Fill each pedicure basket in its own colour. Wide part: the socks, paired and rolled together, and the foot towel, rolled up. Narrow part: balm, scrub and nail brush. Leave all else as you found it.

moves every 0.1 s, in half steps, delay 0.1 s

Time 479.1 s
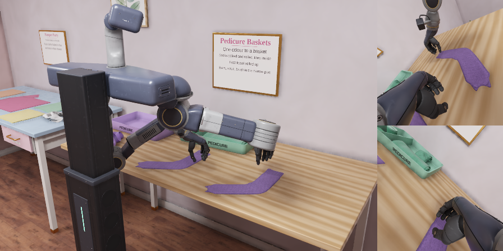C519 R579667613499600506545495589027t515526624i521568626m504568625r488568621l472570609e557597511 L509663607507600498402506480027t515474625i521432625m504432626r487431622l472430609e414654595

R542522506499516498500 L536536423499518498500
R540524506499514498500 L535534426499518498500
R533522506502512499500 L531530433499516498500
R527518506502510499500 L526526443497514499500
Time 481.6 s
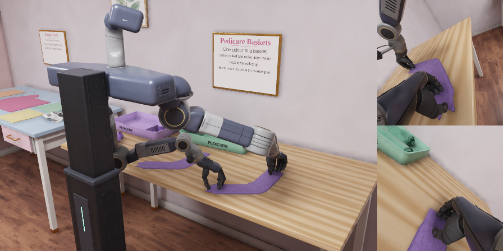C519 R594682616501600507559494580027t515526624i521568626m504568625r488568621l472570609e555606520 L523682580506600497400507503027t515474625i521432625m504432626r487431622l472430609e419653594

L498498501
hold
hold
R496496501
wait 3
R497500499 L497500499
L497502499
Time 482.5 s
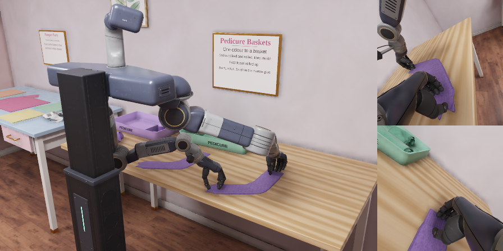C519 R594682616501600507559494580027t515526624i521568626m504568625r488568621l472570609e555606520 L523682580506600497400507503027t515474625i521432625m504432626r487431622l472430609e419653594

R496502499 L497504499
R496502499 L498506501
R498502501 L498506501
R498502501 L498508501
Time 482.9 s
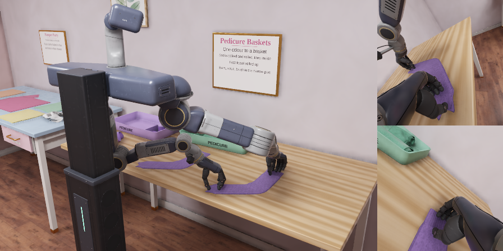C519 R594682616501600507559494580026t515526624i521568626m504568625r488568621l472570609e555606520 L523683580507600497400507503028t515475625i521432625m504432626r487431622l472430609e418653594

L497510499
R498504501
R498504501
Lt501499500
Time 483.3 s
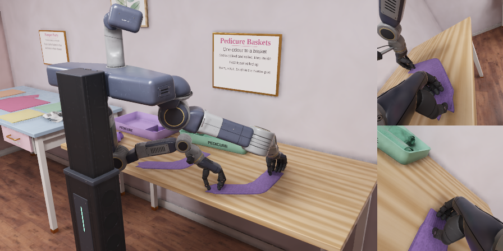C519 R594683616501600507559493580027t515526624i521568626m504568625r488568621l472570609e555607521 L523683580507600497400507503028t514475625i521432625m504432626r487431622l472430609e419653594

hold
Lt501499499
L496508501
R497504499t500504501i500493500m500495500r500496500l500495500 L498508501t501495500i500505500m500506500r500506500l500505500
R495504497t500504500 L502508499t501497501
R494506494t500505500i500493500m500494500r500496500l500495500 L502508499i500506500m500506500l500505500
R494506494500502500500t500506500i500493500m500494500r500496500l500495500 L502508499t500496500i500506500m500506500r500506500l500506500
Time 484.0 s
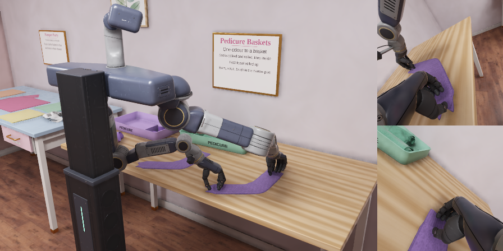C519 R594683616501600507559494580021t515528625i521563626m504565626r488566621l472567609e555607521 L523683580507600497400507503022t515472624i521435626m504436626r487436622l472433609e419653595

R494506494i500493500m500494500r500496500l500495500 L504510501t500495500i500506500m500506500r500506500l500506500
R494506494t500504500i500493499m500494500r500496500l500495500 L504510501t500494500i500506500m500506500r500506500l500506500
R496508493t501506500i500492499m500494500r500496500l500495500 L502510499t500495500i500506500m500506500r500506500l501506500
R496508493t500505500i500493499m500494500r500496500l500495500 L502510499t500494500i500506500m500506500r500506500l501506500
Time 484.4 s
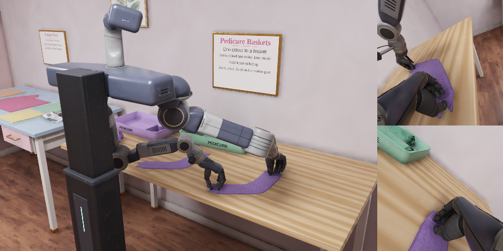C519 R593683615501600507560494580008t515533625i521555626m504558626r488561621l472561609e555607519 L524683580507600497400507503011t515469625i521442626m504443626r487442622l472440609e420652595

R494506494t500505500m500494500r500496500l501495500 L504510501t500494500i500506500m500506500r500506500l500506500
R494508494t500506500i500495499m500494500r500496500l501495500 L504510501499500503500t500494500i500507499m500506499r500506500l500506500
Rt500506499m500494499r500496500l500495500 Lt500494500i500507499m500505500r500506500l500506500
R496508495m500497498r500493500l500494500
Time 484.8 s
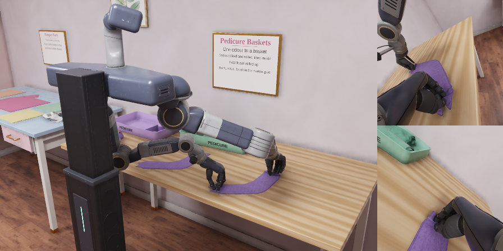C519 R592683614501600507560493580000t515537625i521552626m504552626r488556621l473555609e555607518 L526683580506600496400506503000t514463625i521448626m504450626r487449622l472447610e422652595

R496508495t501515495i499489496m501494497r500492500 Lt501488497i499506498m501503499
Rt502523491i498484494m501492496 Lt502480493i499509497m501506497
R497506497t503526489i497483493m501491496 L496510499t503473489i498512495m501508496
Lt503474489
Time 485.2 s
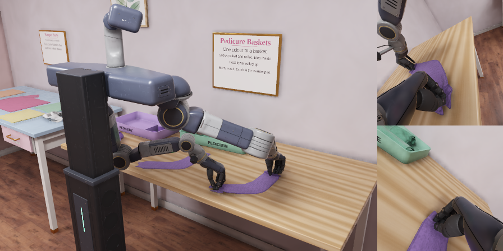C519 R592683614501600507560493580000t515538625i523551626m504551626r488548622l472549609e555607518 L526683580506600496400506503000t515462625i521454624m504451626r487453622l472452609e422652595

Lt503474489m501509496
Ri493489495 Li495507496
hold
hold
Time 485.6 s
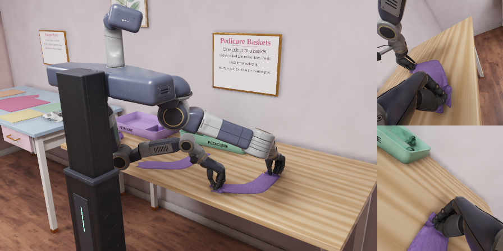C519 R592683614501600507560493580000t514540625i526547625m504551626r488547621l472549609e555607518 L526683581506600496400506503000t515460625i524457623m505451626r487454622l472452609e422652595

hold
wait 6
R498488494 L497492499
R498470494 L497474499
R499458496 L497458499
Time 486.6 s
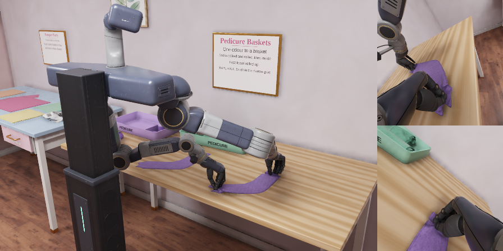C519 R592682613501600507560494580000t514540625i524548625m504551626r488547621l472549609e555607517 L526682581506600496400506503000t515460625i523457623m505451627r487454622l472452609e422652595

R495454497501500502500 L497452499
R495452497e509472495 L497454499
R496458499 L497460499
R496474499 L498474501
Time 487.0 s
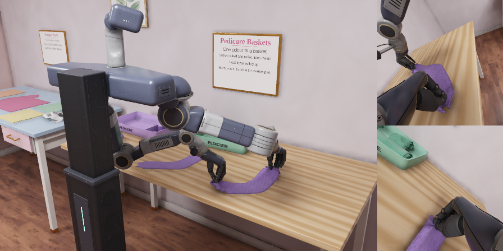C519 R592673612500600507560494580000t514540625i524548625m504551626r488547621l472549609e556602514 L526673580506600496400506503000t514460625i523457623m505450627r487454622l472452609e425651596

hold
hold
hold
hold
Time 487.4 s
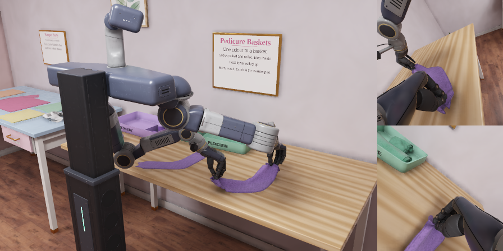C519 R592670612500600507560494580000t514540625i524548625m504551626r488547621l472549609e557600514 L526670580506600496400506503000t514460625i523457623m505450627r487454622l472452609e426650596

hold
hold
hold
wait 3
Lm500511494
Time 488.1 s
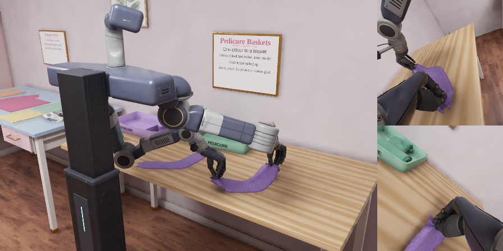C519 R592670612500600507560494580000t514540625i524548625m504551626r488547621l472549609e557600514 L526670580506600496400506503000t513459624i523457623m504449628r487454622l472452609e426650596

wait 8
R494488508 L494488508
R491476518 L490476516
R486464530 L486464528
R482456537 L482456535
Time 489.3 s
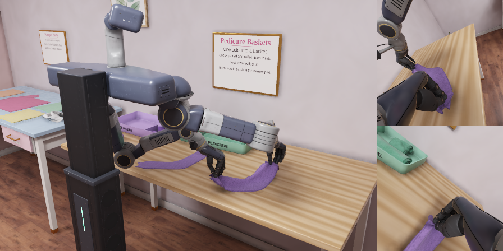C519 R591668614500600507560494580000t513540625i524548625m504551626r488547621l472549609e557599515 L525668582506600496400506503000t513459624i523457623m504449628r487454622l472452609e426650597

R481452540499500498500 L481450538
R481454540e507472536 L479450538
R477454539 L474454538
R469458535 L467458536
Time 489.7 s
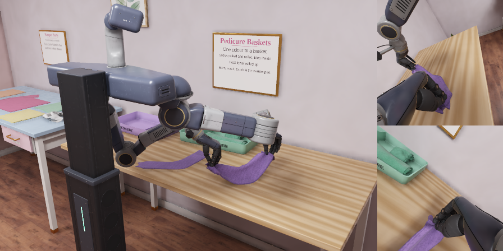C519 R588658623501600507560494580000t513540625i524548625m504551626r488547621l472549609e559595521 L522658590506600496400506503000t513459624i523457623m504449628r487454622l472452609e427650599

R460466532 L458466532502502499500
R451472530 L448476529
R443482525e501488523 L442486523
R438492518e500490521 L439492519
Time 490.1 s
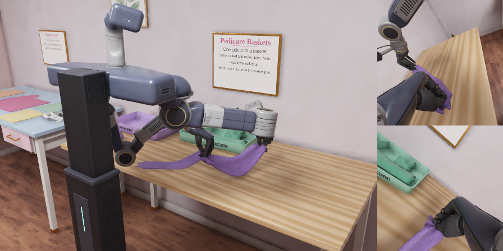C519 R580651630501600507560494580000t513540625i524548625m504551626r488547621l472549609e559591527 L513651597506600497400506504000t513459624i523457623m504449628r487454622l472452609e424650600

R437496514500502500500 L437496518
R437496514500502500500 L436498516501502502500
R437498514 L438498516
R437498514 L437498518498502501500
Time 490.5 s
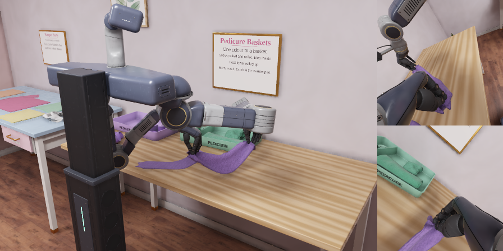C519 R567650633501600507561494579000t513540625i524548625m504551626r488547621l472549609e559590530 L500650601506600497400506505000t513458624i523457623m504449628r487454622l472452609e416653597

R435498514498502501500e496496533 L437500518
R435498514 L436500516500502500500
R437498514 L436498516
R437498514 L438498518
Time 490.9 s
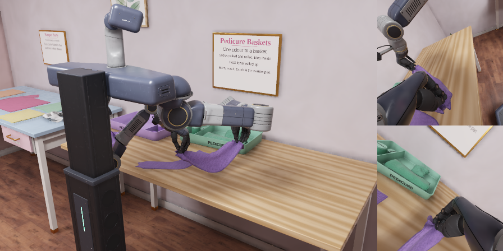C519 R553650636501600506562495578000t513540625i524548625m504551626r488547621l472549609e558590536 L486650605506600496400507506000t513458624i523457623m504449628r487454622l472452609e407655592

R437498514500502500500 L438498516501502502500
R437498514e489500539 L438498516
R437498514e488496542 L438498518
R439498513 L438500518500502500500
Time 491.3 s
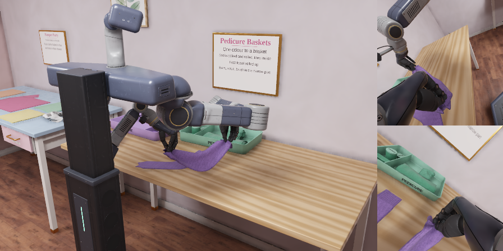C519 R540650640501600506562495578000t513540625i524548625m504551626r488547621l472549609e556592543 L473649609506600497400506507000t513458624i523457623m504449628r487454622l472452609e400655586

R441502519500502500500 L440502521
R443504526 L441506527
R450510535e475506552 L448512535
R458516541e471506553 L457516543
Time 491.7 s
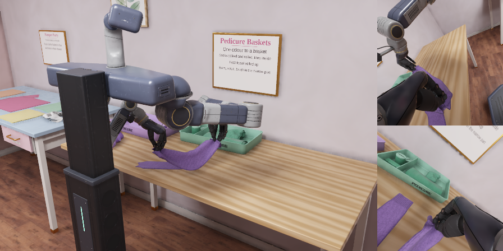C519 R527650644501600506563495577000t513540625i524548625m504551626r488547621l472549609e552593553 L460650614507600496401507507000t513458624i523457623m504449628r487454622l472452609e397655580

R466520546e468510552 L467520548
R473522548e467512548 L472522549
R478520543 L477520545501500502500
R482516535 L482518537
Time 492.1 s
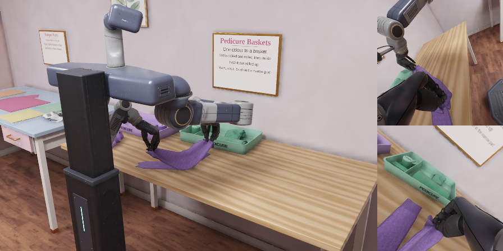C519 R520654654501600506563495577000t513540625i524548625m504551626r488547621l472549609e545595564 L452654624506600496401507508000t513458624i523457623m504449628r487454622l472452609e399655580

R485512526 L488514527
R491508518 L491508518
R494504508 L494504508
hold
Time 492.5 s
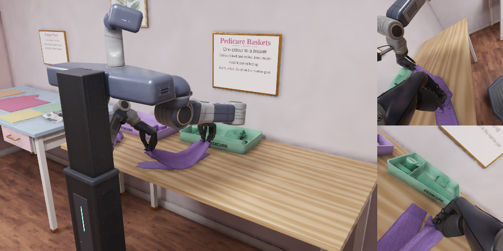C519 R517658661501600506563495577000t513540625i524548625m504551626r488547621l472549609e541596570 L449657631506600496400506508000t513458624i523457623m504449628r487454622l472452609e401655582

hold
L499498498
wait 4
R501498497 L501500497
L501500496
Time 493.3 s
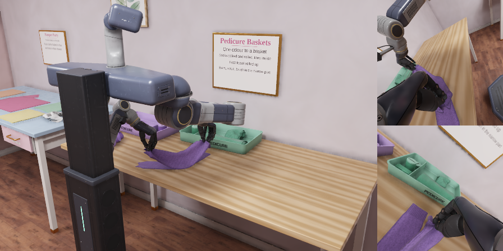C519 R516658661501600506563495577000t513540625i524548625m504551626r488547621l472549609e540597570 L449657631506600496400506508000t513458624i523457623m504449628r487454622l472452609e401655583

hold
hold
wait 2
R498506501 L499504503
R497512505 L495512506
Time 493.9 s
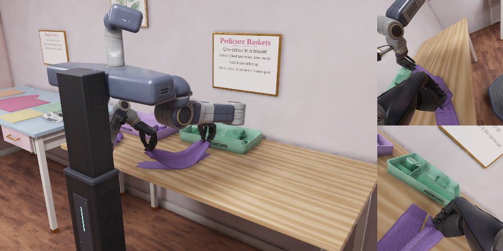C519 R517658661501600506563495577000t513540625i524548625m504551626r488547621l472549609e541597570 L449657631506600496400506508000t513458624i523457623m504449628r487454622l472452609e401655582

R493520511 L493520511
R492524513 L492526515
R492528515 L492528515
R492528515502500499500e481506519 L492528515
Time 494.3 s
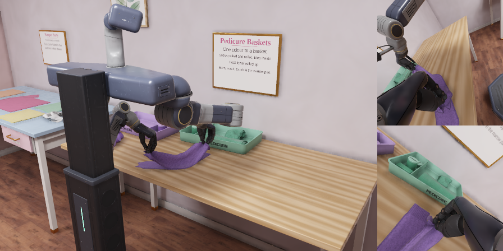C519 R516661663501600506563495577000t513540625i524548625m504551626r488547621l472549609e538599572 L448661633506600496400506508000t513458624i523457623m504449628r487454622l472452609e401655581

R492528515e480508517 L492528515
R492526515 L491528518
R492526515 L490528516
R492526515502502499500 L492528515
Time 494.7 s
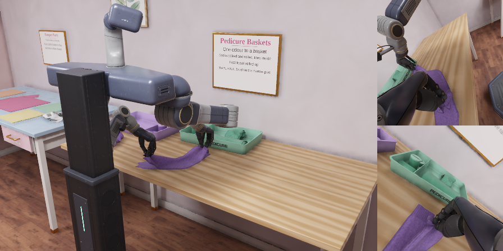C519 R514668667501600506563494577000t513540625i524548625m504551626r488547621l472549609e534601575 L446668637506600496400506508000t513458624i523457623m504449628r487454622l472452609e400655581

R492528515 L492528515
R492528515 L492528515500502500500
R492526515 L493528517
R492526513 L493526517
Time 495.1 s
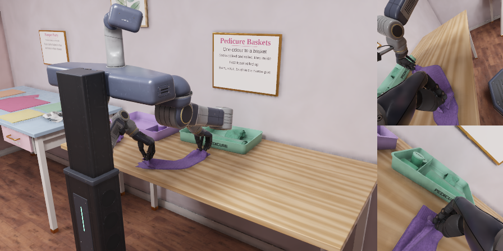C519 R512675671501600507564494577000t513540625i524548625m504551626r488547621l472549609e529605578 L445675641506600496401506508000t513458624i523457623m504449628r487454622l472452609e401655581

R494524513 L494524513
R495518510 L494520508
R495514506 L495514506
R497510503 L497510505
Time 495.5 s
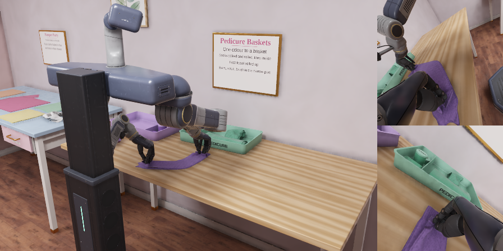C519 R511680674501600507564494577000t513540625i524548625m504551626r488547621l472549609e524607580 L443680645506600496401506509000t513458624i523457623m504449628r487454622l472452609e401655582

R499504503
R500500500
L499500498
hold
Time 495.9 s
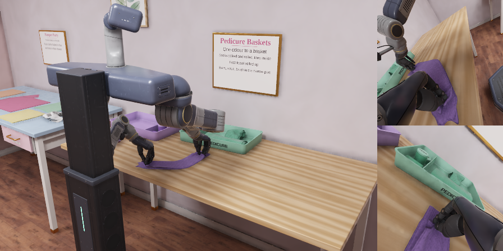C519 R511682675501600507564494577000t513540625i524548625m504551626r488547621l472549609e522608581 L443681645506600496401506508000t513458624i523457623m504449628r487454622l472452609e402655582

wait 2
R503498501t504521491i495490495m501493496r499502501l500502500
R504498505t503507496i497500499m500503498r499509501l499505500
R504496507t502491500i499514501m500513499r500516501l499516501
R504496507500498500500t503485501i500517501r500518500l499518500
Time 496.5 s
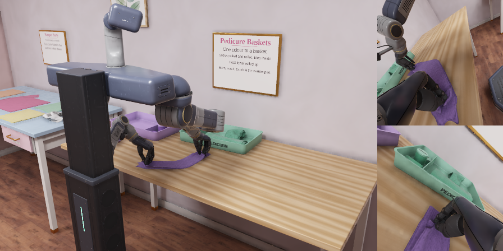C519 R511681676501600507564494577000t512540624i521550625m504553626r487550622l472551609e522608581 L443682645506600496401506508000t513458624i523457623m504449628r487454622l472452609e402655582

R504494505t503483501i499519500m501515500r501513500l501515500
R504494505t501490500i499511499m500508500r500508499l501508499e496490508
R506494505t500497500i500504499m500504500l501504500
R506496505
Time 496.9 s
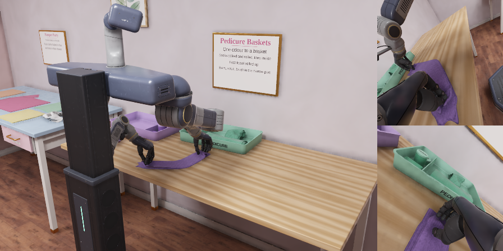C519 R512681678501600507563494577028t515525624i521569625m504568625r488567622l472569609e521607582 L443682645506600496401506508000t513458624i523457623m504449628r487454622l472452609e402655582

R503496503i500499500l500501500
hold
hold
hold
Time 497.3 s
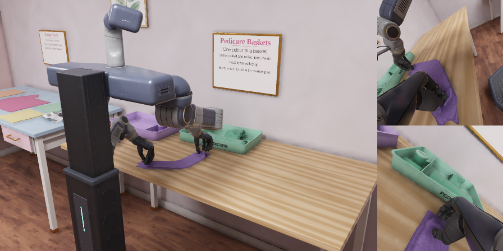C519 R513680679501600507563494577028t515525625i521569625m504569625r487569621l472571609e520606583 L443682645506600496401506508000t513458624i523457623m504449628r487454622l472452609e402655582

R501484497 L501494497501500502500
R503468497 L503488497500498506500
R506452492500498500500 L508484498501498510500
R507446481498496501500 L512480498502500512500
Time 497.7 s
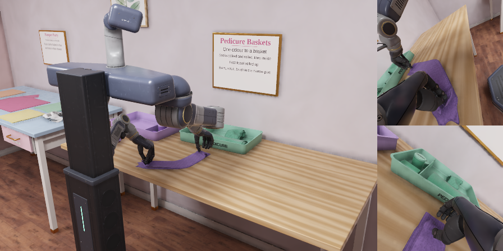C519 R513676679501600507563494577028t515525625i521568625m504569625r487569621l472571609e522605583 L443680645503600496400503508000t513458624i523457623m504449628r487454622l472452609e402655583

R511456461496490501500 L512478498502500512500
R513474441496484501500e562484457 L510478497500500513500
R512484433496480499500e561488449 L511482496502500514500
R512484433496480499500e554494447 L511488496502500514500
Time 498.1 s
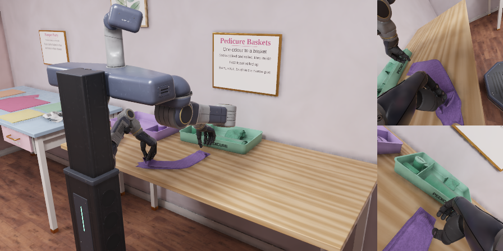C519 R516668669501600505556495583028t515525625i521568625m504569625r487569621l472571609e533601576 L445676645493600497401493508000t513458624i523457623m504449628r487454622l472452609e403655586

R510484434496480501500e551494444 L511494496502500512500
R512484433496480501500e547492443 L512496498502500512500
R512486433494480500500e543488442 L511496496500500515500
R510486434494480500500e539484444 L511494496500500515500
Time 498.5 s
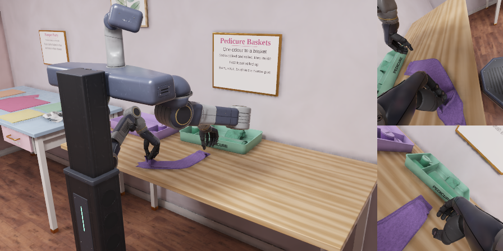C519 R518665655500600502543498590028t515525625i521568625m504569625r487569621l472571609e545599564 L448675645483599498402483508000t513458624i523457623m504449628r487454622l472452609e404655589

R504490434496480501500e534488443 L512496498502500512500
R496494436498478501500e530492442 L512496498502500512500
R493498437498478501500e525492446 L511498496502500514500
R487500439498478501500e521494447 L511498496502500514500
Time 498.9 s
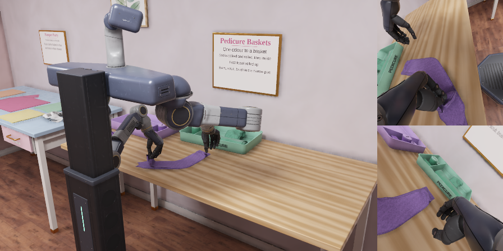C519 R519663641500600500528500596028t515525625i521568625m504569625r487569621l472571609e552597551 L450674645473596499404473507000t513458624i523457623m504449628r487454622l472452609e407655593

R485502440500476500500e517494448 L512500498500500513500
R485504440500476500500e515492449 L512504498500500513500
R487504439498476501500e513490450 L511506496502500512500
R485504440498476501500e512484452 L511506496502500512500
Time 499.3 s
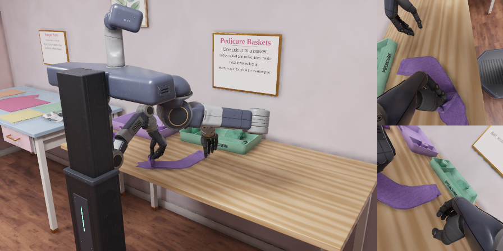C519 R516664628500600500510500599028t515525625i521568625m504569625r487569621l472571609e556595539 L453674645463593499407463507000t513458624i523457623m504449628r487454622l472452609e409654596

R486502442500476500500e511478455 L512508498502500512500
R486502442501478502500 L512510498502500514500
R487504447501480502500 L510512497502500512500
R488502456500482500500 L510514497501500508500
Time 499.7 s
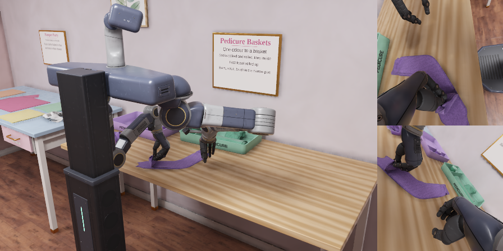C519 R514664615500600500493500600028t515525625i521568625m504569625r487569621l472571609e559592528 L455676644454589500411454507000t513458624i523457623m504449628r487454622l472452609e411653598

R490500468498488501500 L508514499500500506500
R493500477498492501500 L504512501
R496500487 L500508500501500502500
R498500494500498500500
